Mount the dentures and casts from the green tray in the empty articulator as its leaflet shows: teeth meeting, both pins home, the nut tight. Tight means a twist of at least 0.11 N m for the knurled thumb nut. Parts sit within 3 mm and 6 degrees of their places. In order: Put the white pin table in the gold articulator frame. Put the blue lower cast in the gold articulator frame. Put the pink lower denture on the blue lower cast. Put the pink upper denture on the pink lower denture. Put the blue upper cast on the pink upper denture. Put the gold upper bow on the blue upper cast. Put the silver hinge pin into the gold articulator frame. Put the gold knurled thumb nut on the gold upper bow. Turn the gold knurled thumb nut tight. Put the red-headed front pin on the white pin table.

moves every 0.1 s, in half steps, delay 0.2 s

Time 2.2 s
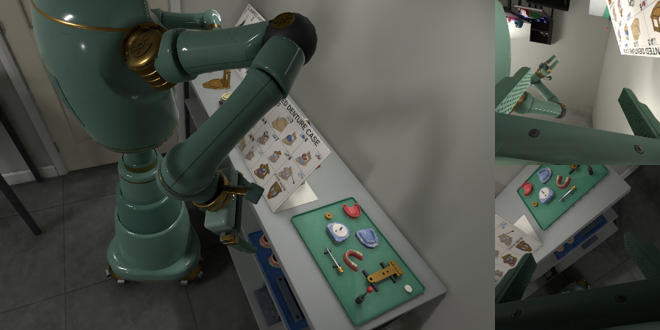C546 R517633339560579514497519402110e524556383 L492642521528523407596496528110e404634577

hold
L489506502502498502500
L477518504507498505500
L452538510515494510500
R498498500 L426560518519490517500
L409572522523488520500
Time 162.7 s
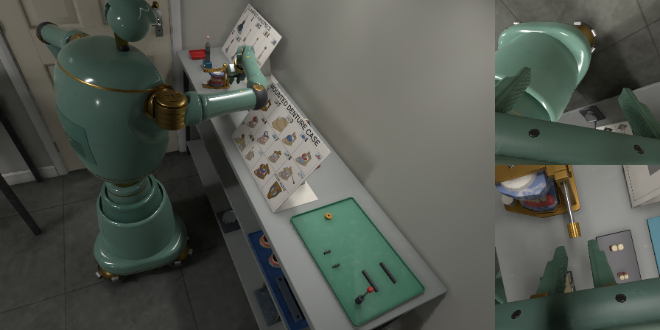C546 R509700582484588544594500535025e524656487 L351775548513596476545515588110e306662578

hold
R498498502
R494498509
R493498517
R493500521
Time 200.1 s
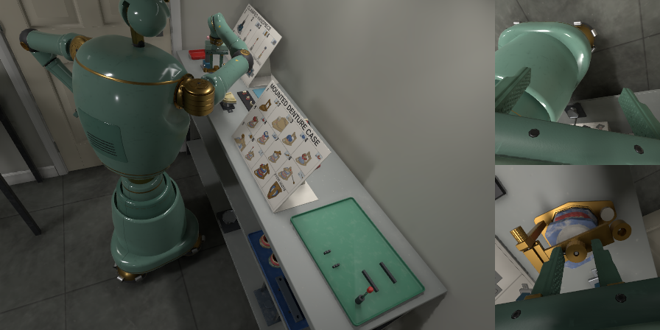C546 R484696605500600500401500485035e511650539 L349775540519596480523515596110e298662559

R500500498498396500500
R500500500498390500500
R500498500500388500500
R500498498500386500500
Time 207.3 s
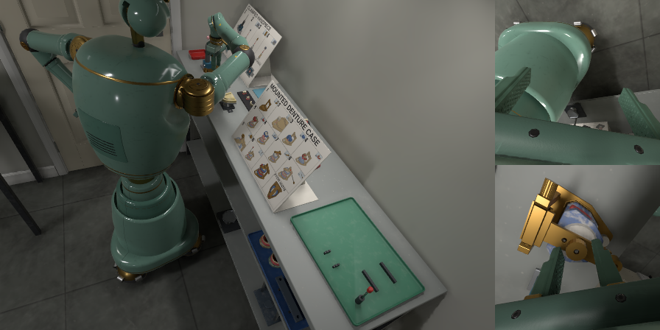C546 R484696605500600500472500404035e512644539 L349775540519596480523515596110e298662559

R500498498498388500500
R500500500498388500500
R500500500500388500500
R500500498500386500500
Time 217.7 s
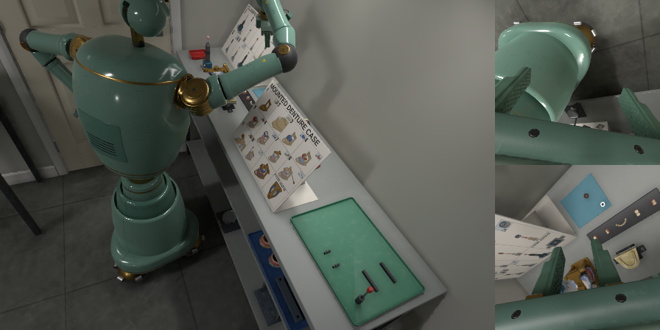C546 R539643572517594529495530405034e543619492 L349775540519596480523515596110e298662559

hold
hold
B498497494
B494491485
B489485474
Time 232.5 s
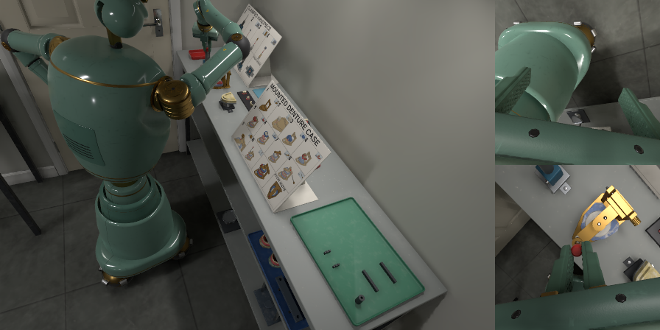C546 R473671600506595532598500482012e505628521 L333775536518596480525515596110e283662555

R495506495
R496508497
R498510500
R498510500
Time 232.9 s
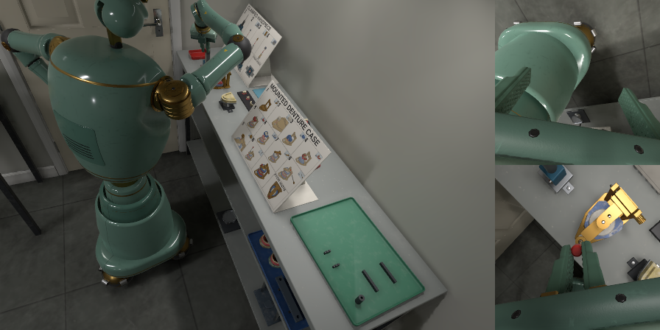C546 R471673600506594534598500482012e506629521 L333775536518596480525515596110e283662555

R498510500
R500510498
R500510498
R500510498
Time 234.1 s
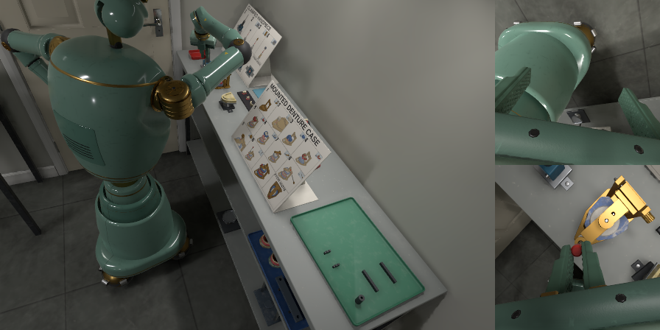C546 R471680600506594534598500482012e507632522 L333775536518596480525515596110e283662555

R498512498
R498510498
R500510500
R498510500
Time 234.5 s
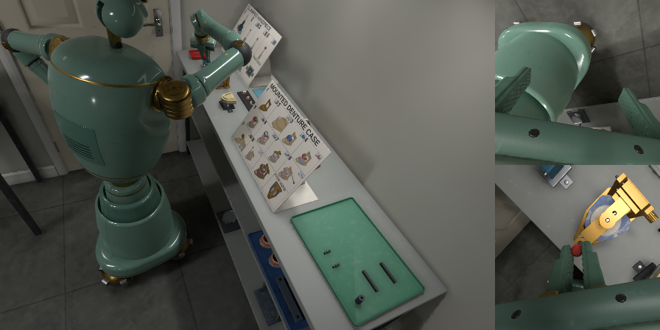C546 R471683600507594534598500482012e507634522 L333775536518596480525515596110e283662555

R498510498
R498510498
R498510498502498502500
R498510498
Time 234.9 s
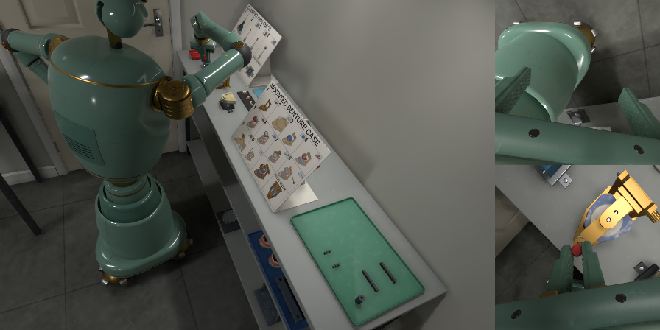C546 R471685600507594534598499482012e507636522 L333775536518596480525515596110e283662555

R498510498
R498510500
R498510500
R498510498
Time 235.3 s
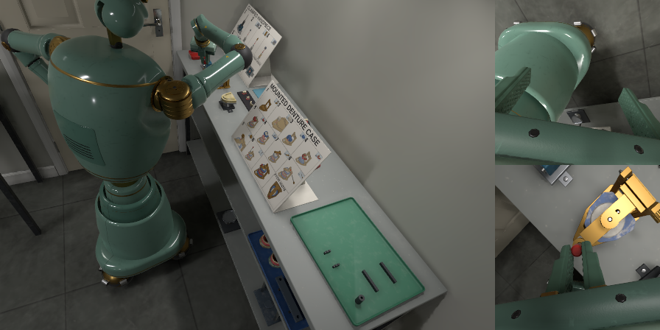C546 R471687600506594534598500483012e508637522 L333775536518596480525515596110e283662555

R498510498
R498512498
R498512498
R498510498
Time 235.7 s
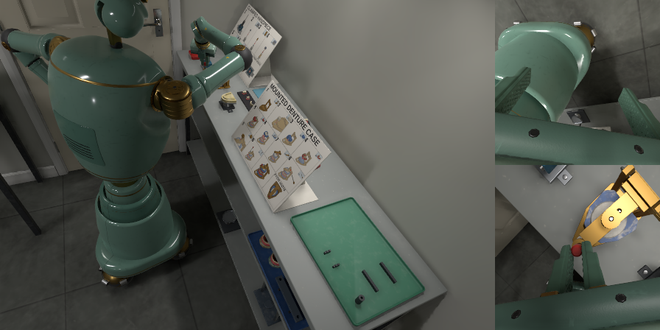C546 R472690600506594534599500483012e508639522 L333775536518596480525515596110e283662555

R498510498
R498510500
R498510500
R498510498
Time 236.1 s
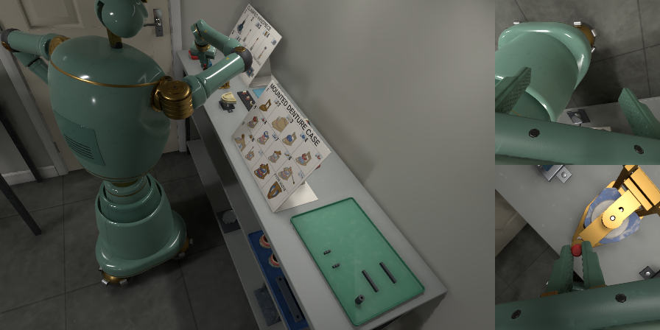C546 R472692600506594534598500483012e509640522 L333775536518596480525515596110e283662555

hold
R498498500
hold
hold
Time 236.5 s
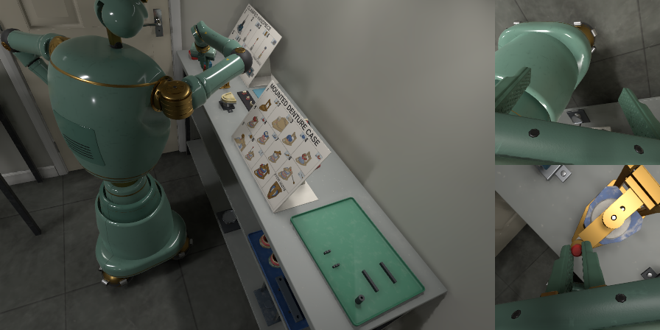C546 R472694600506594535598500483012e509641522 L333775536518596480525515596110e283662555

hold
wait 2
R496500499500500500528
hold
R500498498
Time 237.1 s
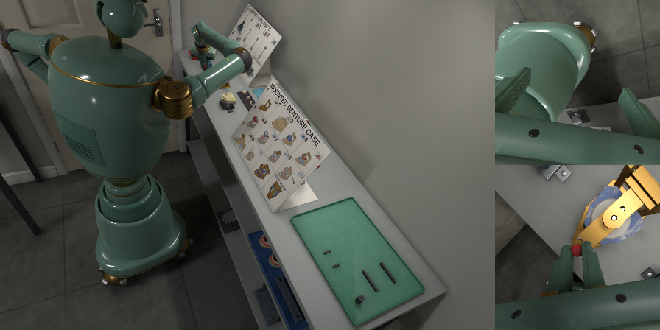C546 R472694600506594534598500483017e508640522 L333775536518596480525515596110e283662555

hold
hold
hold
R499488496
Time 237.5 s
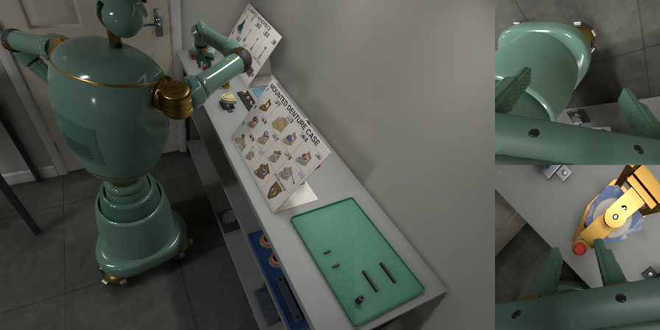C546 R471693600506594534598500483040e508640522 L333775536518596480525515596110e283662555

R497476491
R496456485500502498500
R493440479501506496500
R483426469504520488500
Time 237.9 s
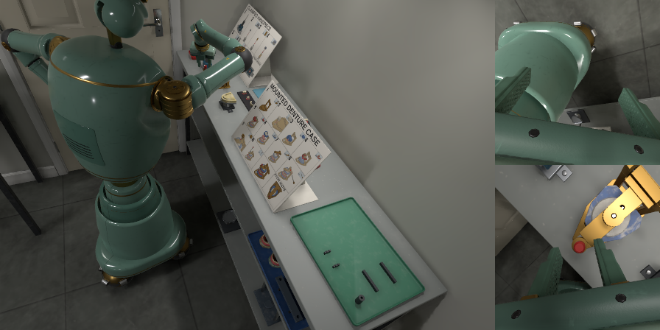C546 R471690598506594534598500482040e509637521 L333775536518596480525515596110e283662555

R472416461509532483530
R466418458511536480500
R466428460511534480500
R472448471508524485500
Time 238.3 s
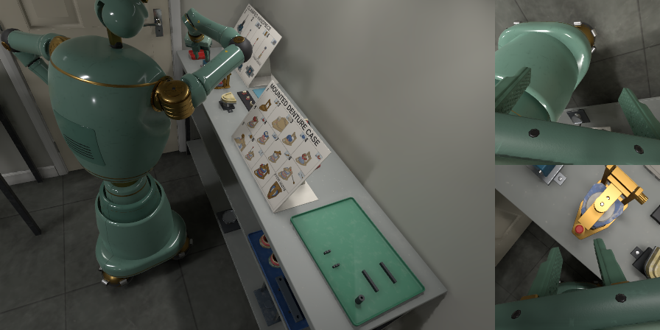C546 R466674592520591537594493466064e504623521 L333775536518596480525515596110e283662555

R481468483505512493500
R491486491
R497496495500502500500
hold
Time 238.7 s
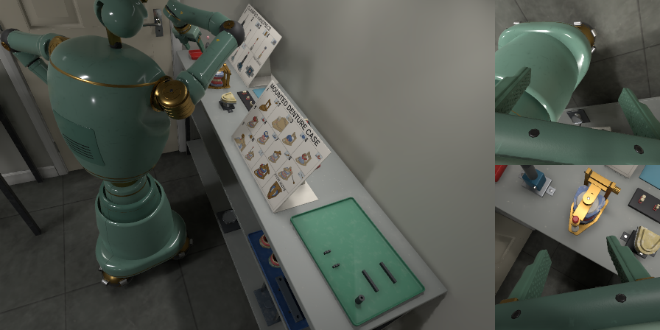C546 R461664586533587538587487453070e498615521 L333775536518596480525515596110e283662555

hold
R500498500
hold
hold
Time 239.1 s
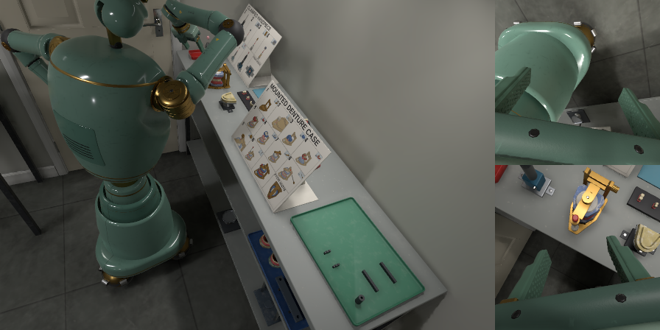C546 R461664586533587537587487452070e498615521 L333775536518596480525515596110e283662555

hold
hold
hold
hold
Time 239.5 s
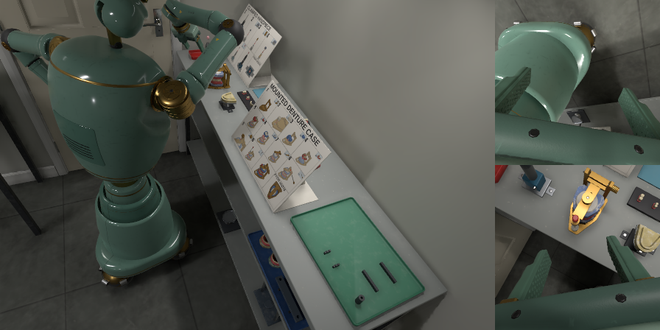C546 R461664586533587537587487452070e498615521 L333775536518596480525515596110e283662555

hold
hold
hold
hold
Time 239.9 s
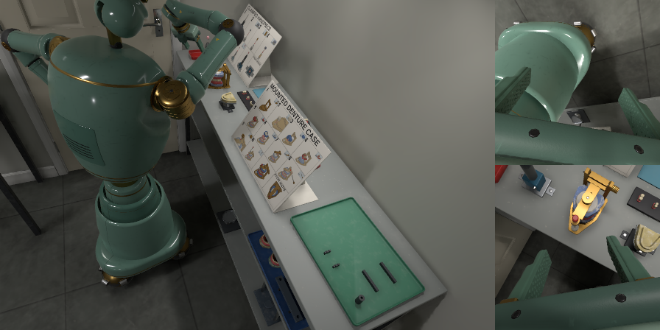C546 R461664586533587537587487452070e498615521 L333775536518596480525515596110e283662555

done
